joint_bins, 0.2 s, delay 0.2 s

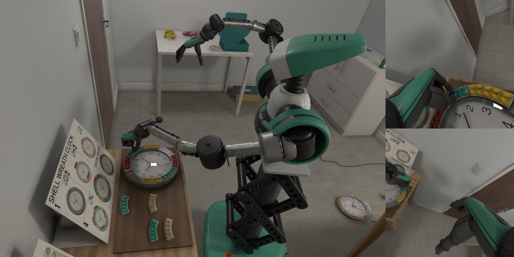R joints 3 115 22 117 101 -66 37, 441 -309 409, 0 0 -100, 100 0 0, 96, tips 15 -12 123, 21 106 124, 4 106 125, -13 107 122, -28 104 102. L joints 73 7 -81 44 67 -44 8, 655 -14 62, -1 0 -100, -85 53 1, 0, tips 15 -36 124, 16 -56 125, 6 -44 73, -10 -40 65, -21 -39 59. Torso joints 317. Base. Camera 369 909 955, 1 -79 -62, -99 -9 10

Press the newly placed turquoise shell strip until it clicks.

128 128 128 128 128 128 128 255 128 128 128 128 128 128 128 128 128 128 128 128 128 128 128 126 126 128 124 128 130 126 0 128 128 128 128 127 129 128 128 128 128 128 128 128 128 128 128 128 128 128
